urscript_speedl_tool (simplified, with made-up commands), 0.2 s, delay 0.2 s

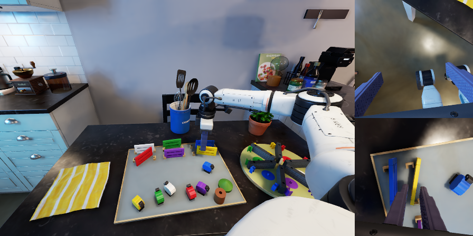R 123 466 520, 1 100 0, -16 0 -99, 24. L -362 326 22, 0 100 0, 74 0 67, 128. Base. Head -42 31. Camera 526, 0 51 86, 100 0 0

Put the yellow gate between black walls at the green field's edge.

right: speedl(in_tool([0.001, -0.001, 0.004, 0.00, 0.00, 0.00]), a=5)
right: rq_move(208)
left: speedl(in_tool([0.000, 0.000, 0.000, 0.00, 0.00, 0.00]), a=5)
left: rq_move(0)
set_base([0.000, 0.000, 0.00])
set_head([0.00, 0.00])
